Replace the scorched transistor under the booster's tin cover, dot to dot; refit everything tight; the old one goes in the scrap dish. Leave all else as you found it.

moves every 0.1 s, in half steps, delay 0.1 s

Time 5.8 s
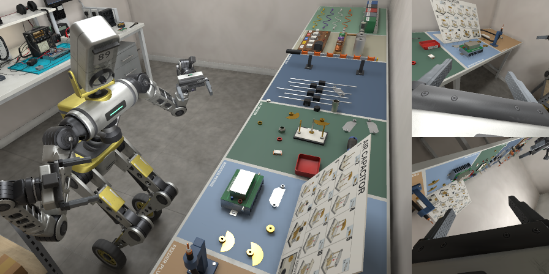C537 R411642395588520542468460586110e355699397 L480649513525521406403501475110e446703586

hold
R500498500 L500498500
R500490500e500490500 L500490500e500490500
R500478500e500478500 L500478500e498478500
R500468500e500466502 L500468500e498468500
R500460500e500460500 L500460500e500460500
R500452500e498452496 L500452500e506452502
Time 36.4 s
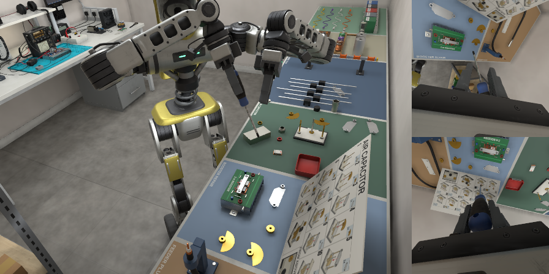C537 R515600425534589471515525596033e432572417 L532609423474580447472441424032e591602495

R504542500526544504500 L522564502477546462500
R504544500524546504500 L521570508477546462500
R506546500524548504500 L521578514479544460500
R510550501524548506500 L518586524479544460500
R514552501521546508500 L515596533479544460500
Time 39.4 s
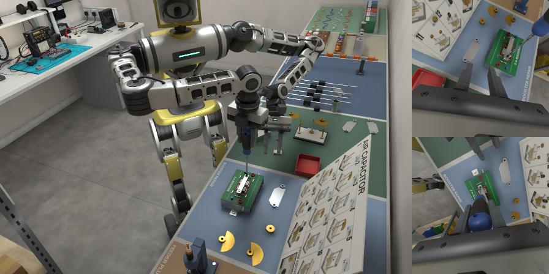C537 R520645427500600500581500441033e449593418 L544669440484571431403500523032e596615533

R500504500500450500500
R500506498500404500500
R500506498500384500500
R500506498500380500500
R500506498500380500500
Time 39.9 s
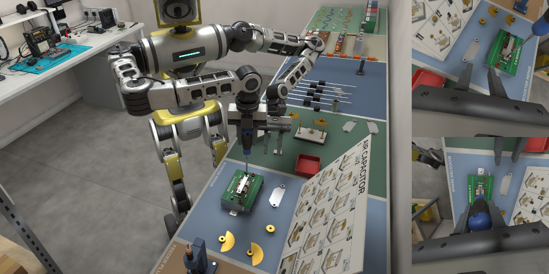C537 R520645427500600500600500506033e449593418 L544669440484571431403500523032e596615534

R500506500500380500500
R500506500500380500500
R500506500500378500500
R502506500500378500500
R502506500500380500500
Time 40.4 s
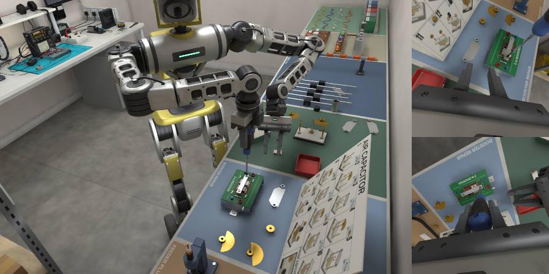C537 R521645427500600500549500587033e449593418 L544669440484571431403500523032e596615534

R500506500500380500500
R500506500500380500500
R500506500500380500500
R500506500500378500500
R500506500500378500500
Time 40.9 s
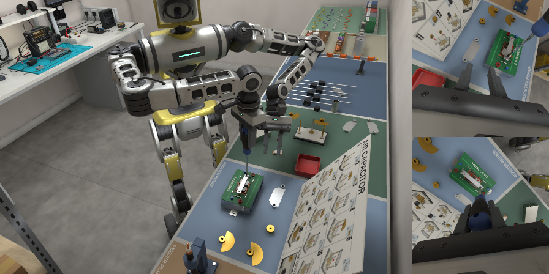C537 R521645428500600500434500575033e450594418 L544669440484571431403500523032e596615534

R500506500500380500500
R500506500500380500500
R500506500500378500500
R498506500500378498500
R498506500500380498500
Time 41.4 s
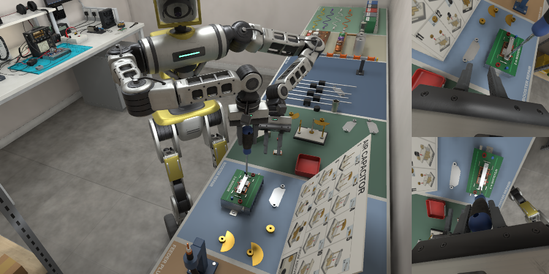C537 R521645428499600500404499473033e449594418 L544669440484571431403500523032e596615534

R500506498500380500500
R500504498500394500500
R500494500500474500500
R500486500500560500500
R502488500500598500500
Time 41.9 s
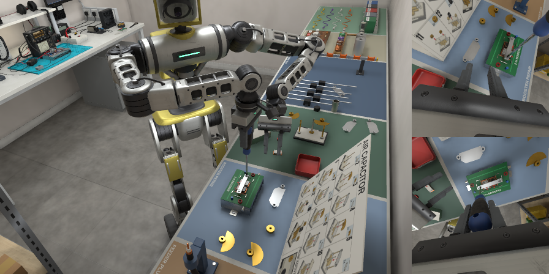C537 R520645428500600500438500422033e449593418 L544669440484571431403500523032e596615533

R502500500500606500500
R502504500500608500500
R500502500500608500500
R500500500500608500500
R500498500500608500500
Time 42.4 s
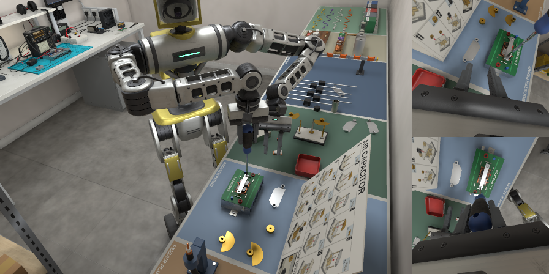C537 R521644428500600500400500501033e450593418 L544669440484571431403500523032e596615533

R500498498500608500500
R500500498500608500500
R500500500500608500500
R500500500500608500500
R500500498500608500500
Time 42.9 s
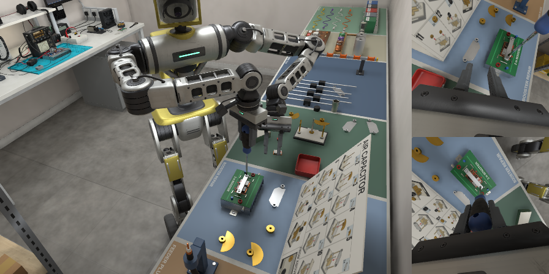C537 R521644427500600500449500586033e449592418 L544669440484571431403500523032e596615534

R500500498500608500500
R500498500500608500500
R500498500500608500500
R500500498500608500500
R498500498500608500500
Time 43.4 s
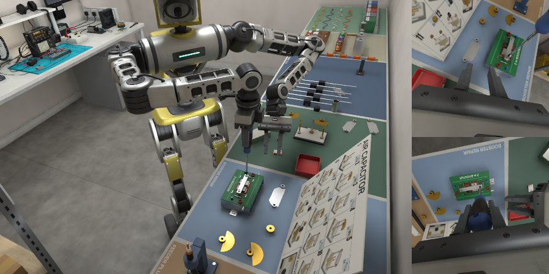C537 R521644427500600500556500583033e449592418 L544669440484571431403500523032e596615534

R498500500500608500500
R498500502500608500500
R500500500500608500500
R500500500500608500500
R500506502500608500500
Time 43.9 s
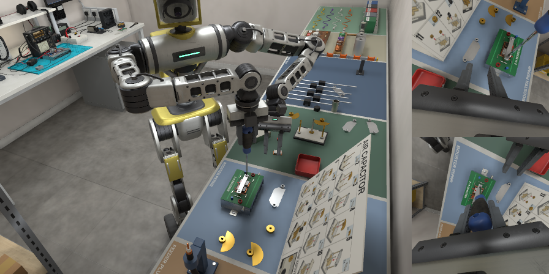C537 R520644427500600500600500495033e449591418 L544669440484571431403500523032e596615534

R500512502500600500500
R500510502502562500500
R500506500500522500500
hold
hold
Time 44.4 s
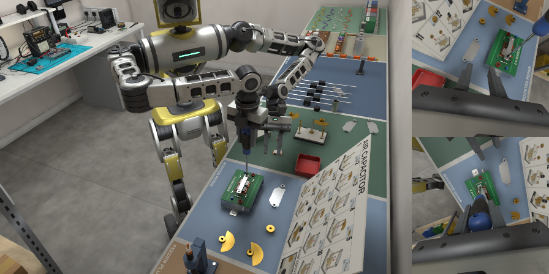C537 R520645427500600500581500441033e449591418 L544669440484571431403500523032e596615534

R500506498500450500500
R500506498500400500500
R500506498500382500500
R500506498500380500500
R500506498500378500500
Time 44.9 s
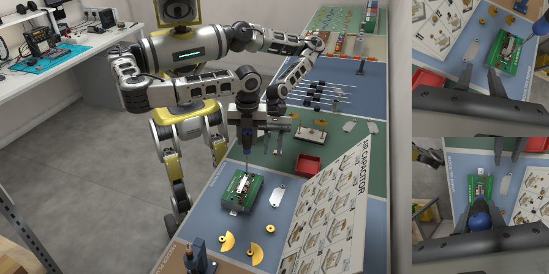C537 R520645427500600500600500494033e449591418 L544669440484571431403500523032e596615534

R500506500500378500500
R502506500500380500500
R502506500498380500500
R500506500498380500500
R500506500500380500500
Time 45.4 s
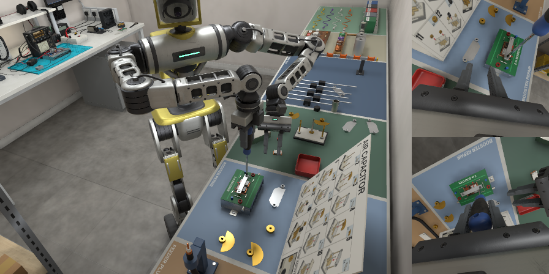C537 R521645427500600500548500587033e449592418 L544669440484571431403500523032e596615533

R500506498500378500500
R500506500500378500500
R500506500498380500500
R500506500498380500500
R500506500500380500500
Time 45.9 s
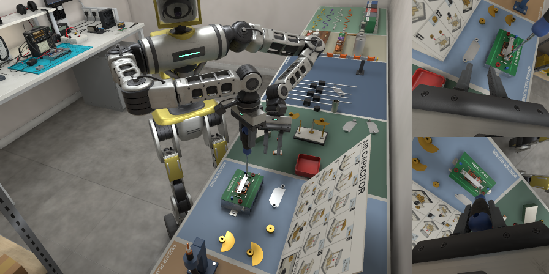C537 R521645428500600500442500582033e450593418 L544669440484571431403500523032e596615534

R500506498500380500500
R498506500500380500500
R498506500500378498500
R498506498500378500500
R500506498500380500500
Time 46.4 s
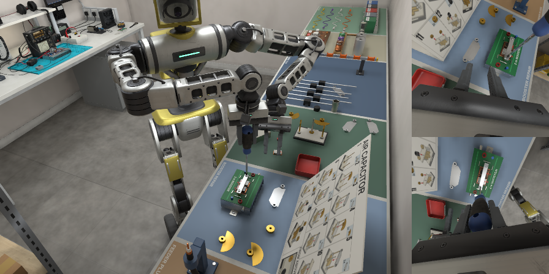C537 R520645428500600500404500473033e449593418 L544669440484571431403500523032e596615534

R500506500498380500500
R500504500498394500500
R500494498500474500500
R500486498500560498500
R500490500500598498500
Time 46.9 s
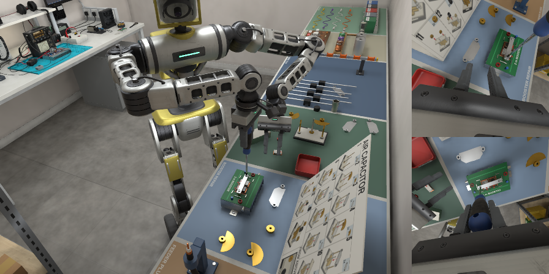C537 R520644427500600500438500422033e449592418 L544669440484571431403500523032e596615533

R502500502500606500500
R502502500502608500500
R502500500500608500500
R500500500500608500500
R500500500500608500500
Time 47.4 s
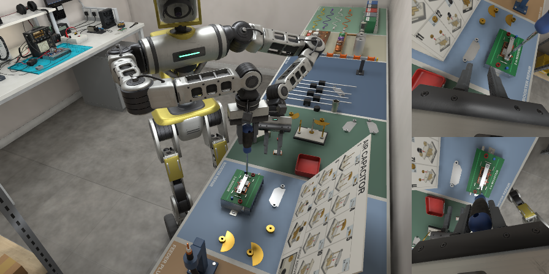C537 R521644428500600500401500511033e450592418 L544669440484571431403500523032e596615533

R500500498500608500500
R500500498500608500500
R500498498500608500500
R500498498500608500500
R500500498500608500500
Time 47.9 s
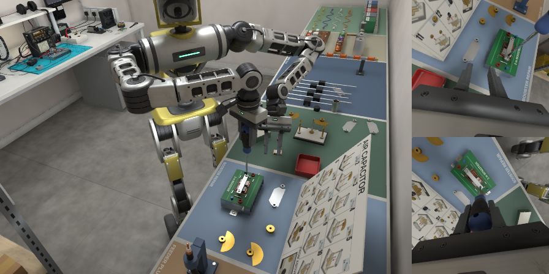C537 R521644427500600500457500590033e450591418 L544669440484571431403500523032e596615534

R500500500500608500500
R500500500500608500500
R500500500500608500500
R498500498500608500500
R498500500500608500500
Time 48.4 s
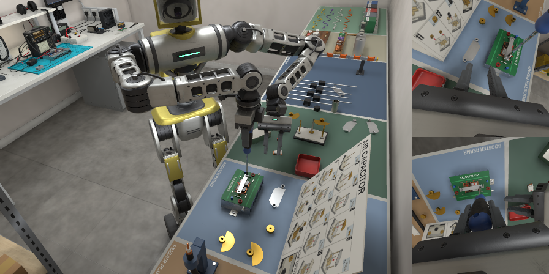C537 R521644427500600500546500589033e449591418 L544669440484571431403500523032e596615534

R498500500500608500500
R500498500500608500500
R500498500500608500500
R500502502500608500500
R498508502500608500500
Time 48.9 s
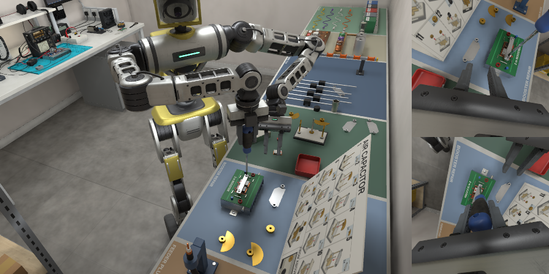C537 R520644427500600500600500506033e449590418 L544669440484571431403500523032e596615534

R498512500500600500500
R500510500500564500500
hold
hold
hold
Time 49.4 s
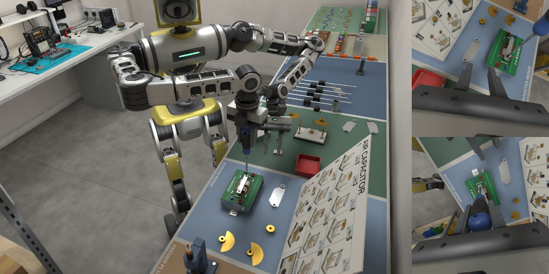C537 R520645427500600500581500441033e449590418 L544669440484571431403500523032e596615534

R500506498500450500500
R500506498500400500500
R500506498500382500500
R500506500500380500500
R500506500500380500500
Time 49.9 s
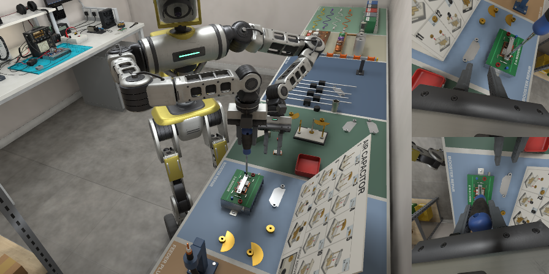C537 R520645427500600500600500506033e449591418 L544669440484571431403500523032e596615534

R502506500500378500500
R502506500500378500500
R500506500500380500500
R500506500500380500500
R500506500500380500500
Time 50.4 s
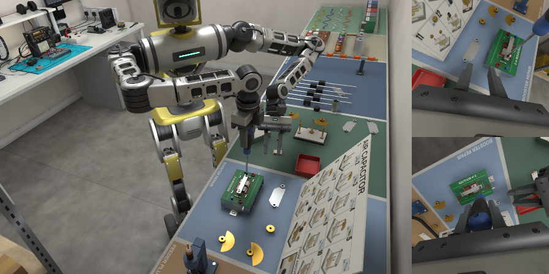C537 R521645427500600500538500592033e449592418 L544669440484571431403500523032e596615534

R500506500498380500500
R500506500498380500500
R500506500500378500500
R500506500500378500500
R500506500498380500500
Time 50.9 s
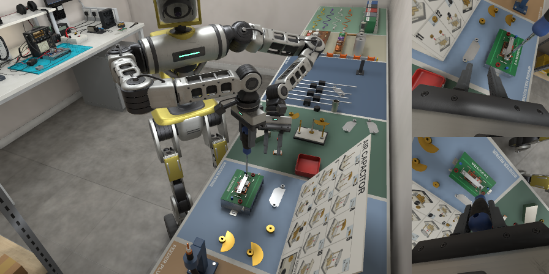C537 R521645428500600500434500575033e449592418 L544669440484571431403500523032e596615533

R500506500498380500500
R500506500500380500500
R500506498500380500500
R498506500500378500500
R498506500500378498500
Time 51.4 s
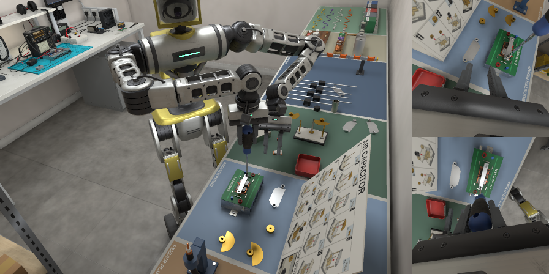C537 R521645428499600500401500484033e450593418 L544669440484571431403500523032e596615534

R498506500500380500500
R500504500500396500500
R500494500500474500500
R502486500500558500500
R502488500500598500500
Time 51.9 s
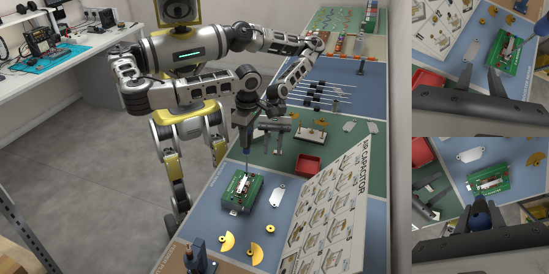C537 R520644428500600500438500422033e449592418 L544669440484571431403500523032e596615533

R502500500500606500500
R500504500500608500500
R500502500500608500500
R502498500500608500500
R502498498500608500500
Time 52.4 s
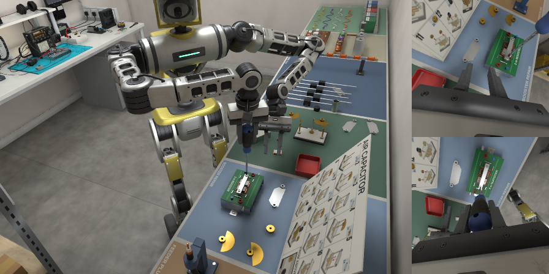C537 R521644428500600500400500500033e449592418 L544669440484571431403500523032e596615533

R500500498500608500500
R500500498500608500500
R500500500500608500500
R500500500500608500500
R500500498500608500500
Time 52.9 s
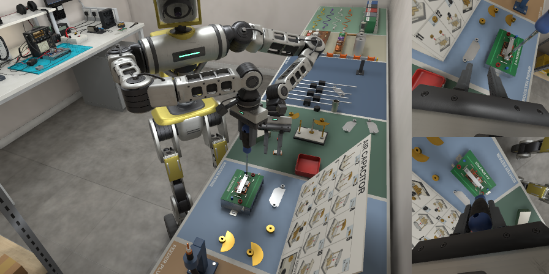C537 R521644427500600500448500586033e450591418 L544669440484571431403500523032e596615533

R500500498500608500500
R498500500500608500500
R498498500500608500500
R500498500500608500500
R500500500500608500500
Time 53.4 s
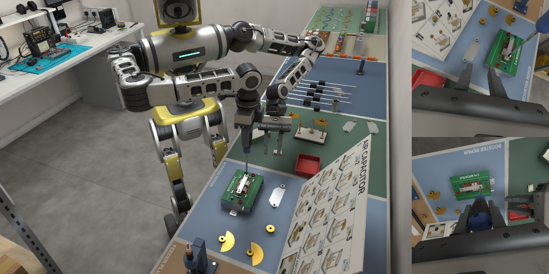C537 R521644427500600500546500589033e449590418 L544669440484571431403500523032e596615534

R500500500500608500500
R498500500500608500500
R498500500500608500500
R498500500500608500500
R500506500500608500500
